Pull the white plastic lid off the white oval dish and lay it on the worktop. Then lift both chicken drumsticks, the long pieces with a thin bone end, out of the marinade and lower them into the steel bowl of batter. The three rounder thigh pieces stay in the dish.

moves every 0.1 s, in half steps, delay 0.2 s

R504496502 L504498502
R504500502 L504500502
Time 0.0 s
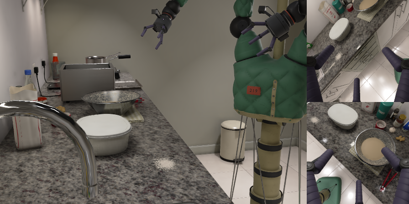C514 R499522660454568443412458521102e592422696 L593521563422559519526503596102e695426586

R504508502e498512499 L504510502e499514497
R502524501e498528499 L504524502e498528499
R502538501e497542501 L502540501e497542497
R502552501e496552500 L502552501e497552497
R504562502e493558501 L502562501e494560493
R504564502e494562499 L504564502e495562496
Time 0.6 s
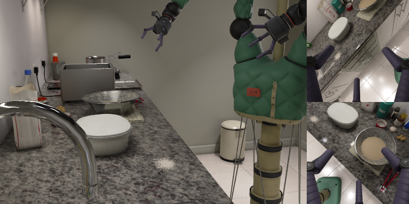C514 R499526660454568443412458521102e592425696 L593524563422559520526503596102e695429586

R504556502e496556500 L504558502e497556497
R502548501e500554500 L504548500e499552497
R504548502e500554500 L504548502e501554498
R504554500e498558499 L502554501e499558497
R504554500e500558500 L502554501e500560500
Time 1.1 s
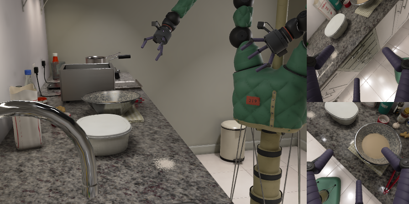C514 R499538660454568443412458522102e591436696 L593536563422559519526503596102e695441585

R502556501e500560500 L502556501e498562499
R502554501e500560500 L504554502e500560500
R502556501e498560499 L504556502e498560499
R504552502e498556499 L504552502e499556497
R504552502e498556499 L502554501e499556497
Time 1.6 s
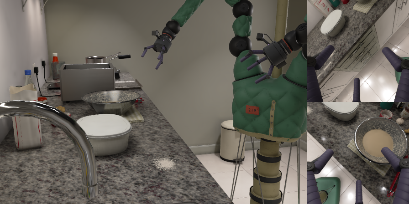C514 R499549660454568443412458522102e591448696 L593548563422559519526503596102e695452585

R504552502e500556500 L502554501e499558497
R502550501e502558501 L502552501e500560500
R502542501e507556499 L502544501e504556506
R502530501e506544501 L504530502e505542504
Le503524503
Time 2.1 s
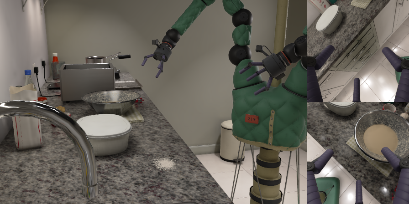C514 R499560660454568443412458522102e591459696 L592559563422559519526503596102e695463585

hold
R502500501 L503500499
hold
hold
hold
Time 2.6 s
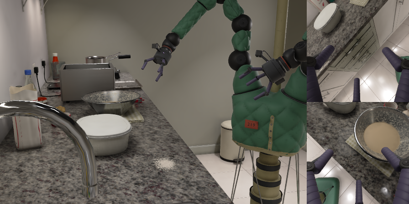C514 R499564660454568443412458521102e592464696 L593563563422559519526503596102e696468586

hold
R495498487 L489502500501498503500
R485498470499504502500 L472506499504494506494
R470498444497506501500 L446514499507490509500
R455498422497508503500 L424520496512486512488
R440496401495510502500 L400524494515482515500
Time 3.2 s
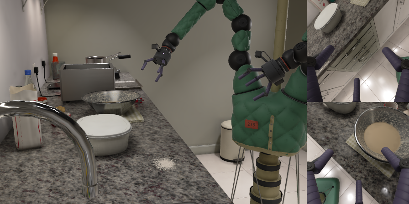C514 R498565659453568443412458522102e591464696 L591564563421558519525503597102e694469585

R433498387495512502500 L383530494518480519487
R427498375495512502500 L373532491517478520500
R426498373495512502500 L369534492518476523494
R425498370494512504500 L369534492518476523500
R427498371494514504500 L369534492518476523494
